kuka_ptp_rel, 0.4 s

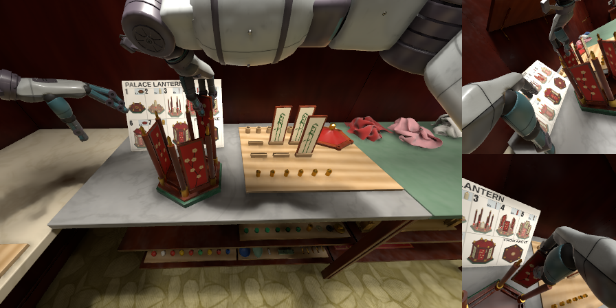R joints 148 16 -94 101 71 -104 108, 748 77 235, 7 -5 -100, 87 -49 8, 2, tips 21 47 153, 34 70 154, 9 70 154. L joints 112 82 -62 106 115 -50 -28, 725 396 205, 25 -24 -94, -66 66 -35, 119, tips 22 14 152, 30 -130 154, 6 -130 154. Torso joints 272. Base. Head -1 39. Camera 266 -1 432, 78 -2 -63, -2 -100 0

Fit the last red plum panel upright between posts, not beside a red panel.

R: PTP_REL {A1 -0.92, A2 -0.81, A3 -1.05, A4 0.40, A5 -0.23, A6 0.00, A7 2.21}
R: GRIP(0.0)
L: PTP_REL {A1 -0.10, A2 0.08, A3 -0.03, A4 -0.05, A5 0.17, A6 0.08, A7 -0.21}
